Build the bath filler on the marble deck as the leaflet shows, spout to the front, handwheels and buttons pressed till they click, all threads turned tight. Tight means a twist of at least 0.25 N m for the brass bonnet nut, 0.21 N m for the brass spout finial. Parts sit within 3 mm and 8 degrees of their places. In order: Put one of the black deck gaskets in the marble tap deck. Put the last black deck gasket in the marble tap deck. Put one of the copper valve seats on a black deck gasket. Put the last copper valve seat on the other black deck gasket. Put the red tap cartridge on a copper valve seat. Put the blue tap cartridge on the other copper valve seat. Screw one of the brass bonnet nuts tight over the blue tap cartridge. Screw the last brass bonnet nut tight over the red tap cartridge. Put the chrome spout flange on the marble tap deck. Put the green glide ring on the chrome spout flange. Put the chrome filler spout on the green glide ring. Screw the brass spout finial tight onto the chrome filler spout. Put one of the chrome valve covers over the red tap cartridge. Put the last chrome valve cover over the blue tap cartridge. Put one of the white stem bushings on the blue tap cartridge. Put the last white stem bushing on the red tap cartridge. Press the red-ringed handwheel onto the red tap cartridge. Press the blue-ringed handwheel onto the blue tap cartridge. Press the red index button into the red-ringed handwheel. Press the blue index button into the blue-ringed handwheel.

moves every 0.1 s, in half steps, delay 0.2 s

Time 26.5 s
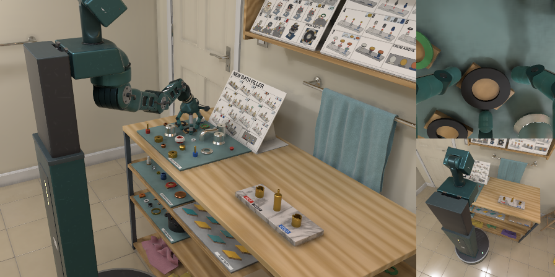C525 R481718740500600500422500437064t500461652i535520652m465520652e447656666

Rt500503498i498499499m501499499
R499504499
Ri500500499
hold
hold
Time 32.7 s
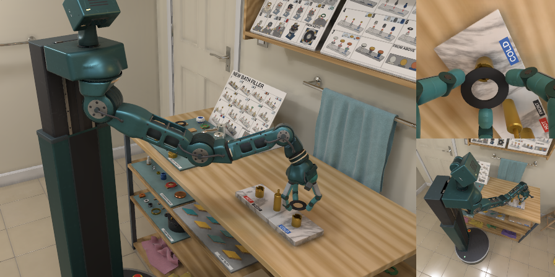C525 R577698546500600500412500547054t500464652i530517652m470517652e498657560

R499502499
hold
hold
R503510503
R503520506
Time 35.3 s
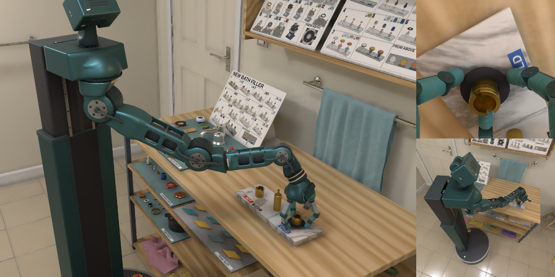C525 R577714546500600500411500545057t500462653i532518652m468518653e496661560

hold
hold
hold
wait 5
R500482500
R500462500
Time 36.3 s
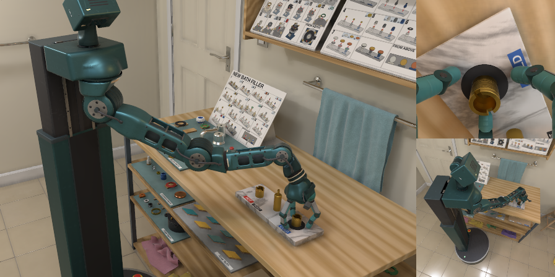C525 R577714546500600500411500545067t500459653i536521652m464521653e496661560

R500432500
R497412500
R489408497500506500500
R477422497500514500500
R473454495500518500500
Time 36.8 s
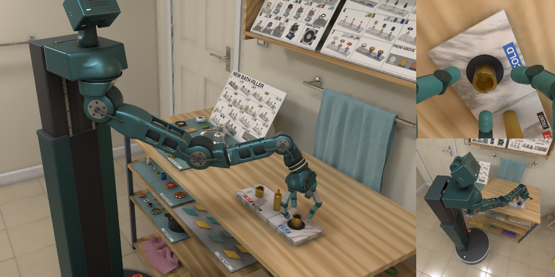C525 R577701546500600500411500545067t500459653i536521652m464521653e497659560

R475482497500518500500
R483500497501512501500
hold
hold
hold
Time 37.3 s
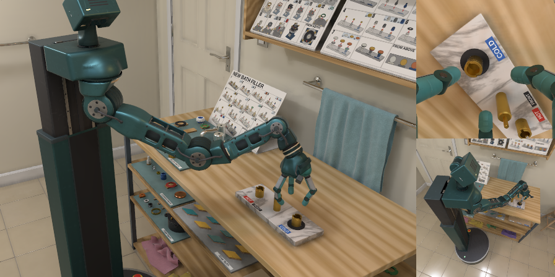C525 R572691545501600500417501556067t500459653i536521652m464521653e497660560

B500500498
R499500501 B500500489
B500500473
R500500497 B500500454
B500500441
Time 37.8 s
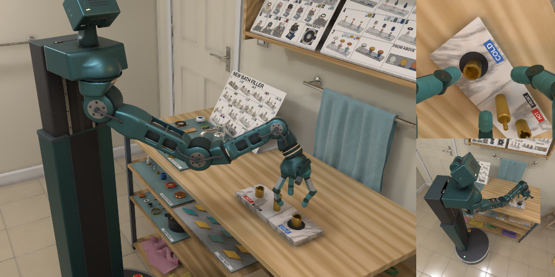C525 R571691542500600500418500558067t500459653i536521652m464521653e497660559

R497500494 B500500434
R497500497 B500500435
B500500443
B500500459
R501500504 B500500478
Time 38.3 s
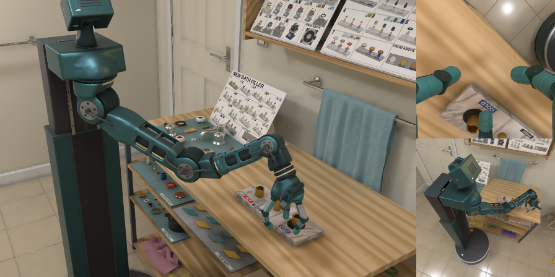C525 R559691507500600500432500574067t500459653i536521652m464521653e490660542

B495500494
R503500506 B483500502
B467500505
B453500506
B445500507
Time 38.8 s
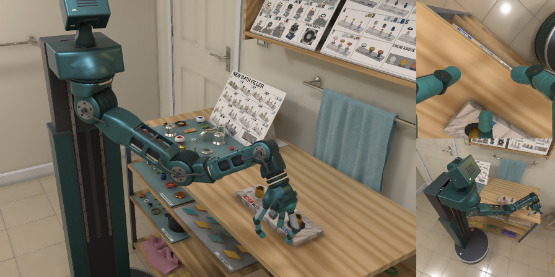C525 R553692502500600501436499577067t500459653i536521652m464521653e486660538

B444500506
B451500506
B462500505
B478500503
B492500502
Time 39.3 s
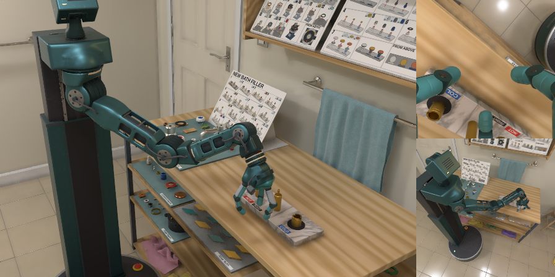C525 R540690529501600500435501576067t500459653i536521652m464521653e473660562

B500500506
B501500512
R501500499 B501500520
R500496506 B500500528
B500500536
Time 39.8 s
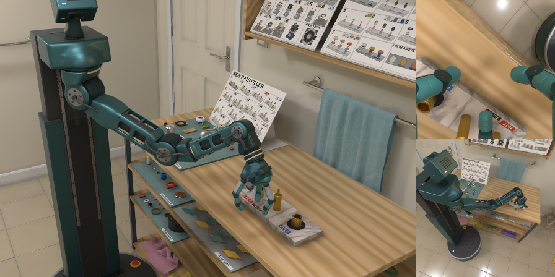C525 R541691535500600501433500574067t500459653i536521652m464521653e471660568

B500500542
B500500548
B500500554
R500500503 B500500560
B500500565
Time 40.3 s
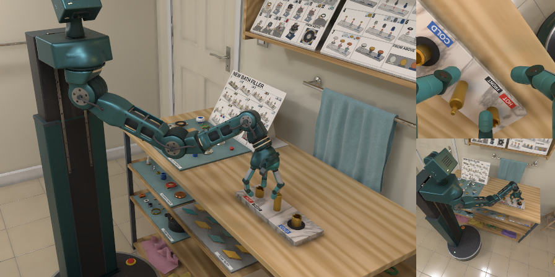C525 R550691558500600500423500564067t500459653i536521652m464521653e477660579

B500500570
B500500574
R500500500 B500500577
B500500581
B500500584
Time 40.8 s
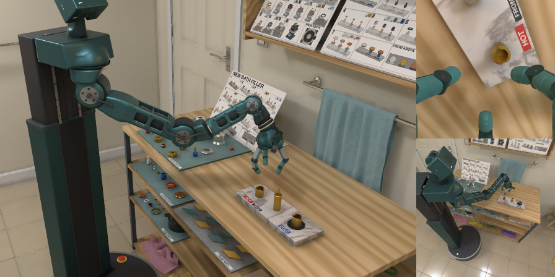C525 R558691600500600500410500543067t500459653i536521652m464521653e481660601

B500500586
B500500588
B500500589
R499500501 B500500590
B500500589
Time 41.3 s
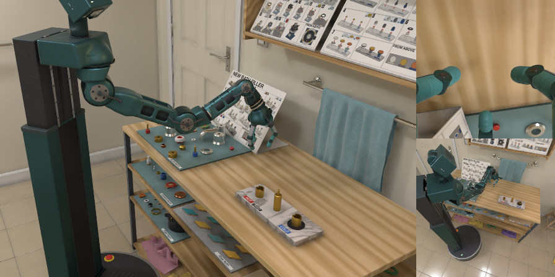C525 R554691651500600500401500514067t500459653i536521652m464521653e480660629

B500500589
B500500587
B500500586
B500500583
B500500579
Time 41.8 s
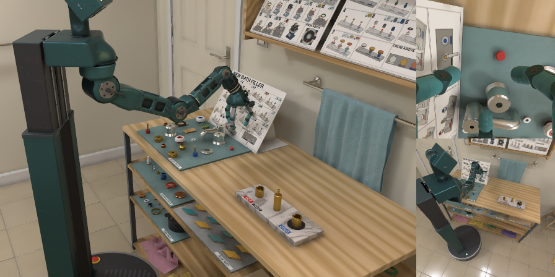C525 R533691701500600500402500482067t500459653i536521652m464521653e470660657

R501498499 B500500575
B500500571
B500500566
B500500562
B500500556
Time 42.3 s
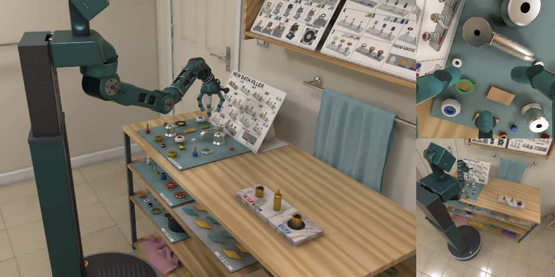C525 R503691736500600500410500456067t500459653i536521652m464521653e454660677

R501500499 B500500550
B500500543
B500500537
R501500499 B500500530
B500500523
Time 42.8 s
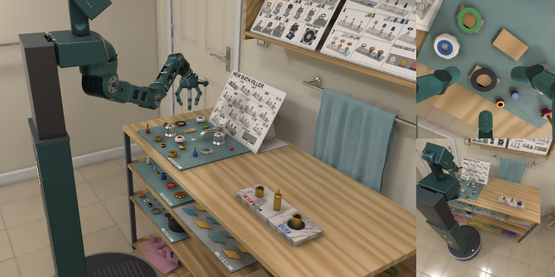C525 R478691755500600500420500440067t500459653i536521652m464521653e440660689

R501500499 B499500516
R503500497 B499500508
hold
hold
hold
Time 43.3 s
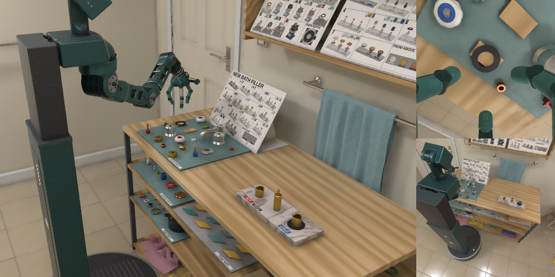C525 R469691760500600500424500435067t500459653i536521652m464521653e434660692

hold
hold
hold
R500514500500504500500
R500532500499508499500
R499552501499512499500
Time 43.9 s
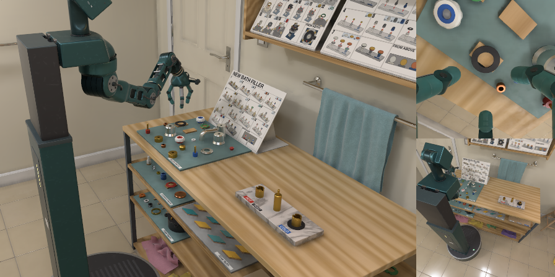C525 R469691760500600501424500435067t500459653i536521652m464521653e434660692

R499560501500514500500
R499552501500512500500
R500532500500508500500
hold
R499504499
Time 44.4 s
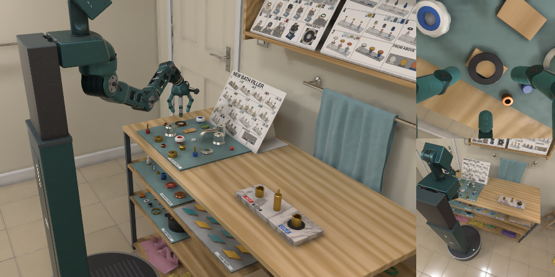C525 R469703760500600500417500444067t500459653i536521652m464521653e432663691

R500500500
hold
R500502500
R500510500
R500524500500502500500
R500542500
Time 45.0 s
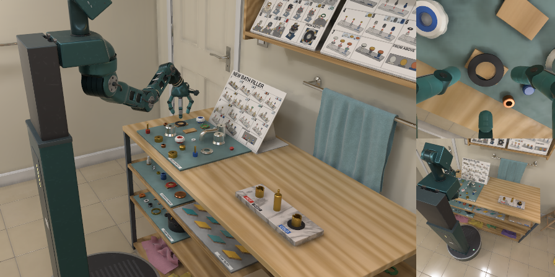C525 R469704760500600500417500444067t500459653i536521652m464521653e432664690

R500552500
R500548500
R500534500
R500524500
R500516500
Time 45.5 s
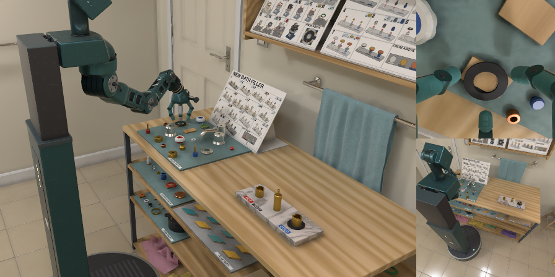C525 R469714760500600500416500445067t500459653i536521652m464521653e431666689

hold
hold
hold
Rt500506500i495497500m505497500
Rt500512500i491495500m510494500
Rt500513500i490494500
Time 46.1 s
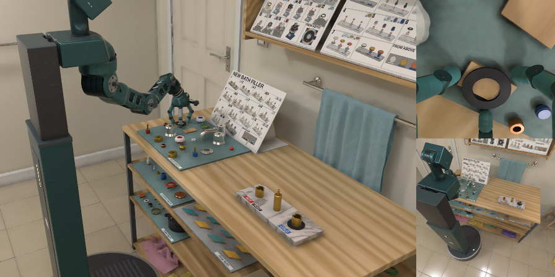C525 R469718760500600500416500445067t500459653i536521652m464521652e431666689

R499504499t500499499i490494500m510494500
R497504497500500500500t500504498i498499499m502499499
hold
hold
hold
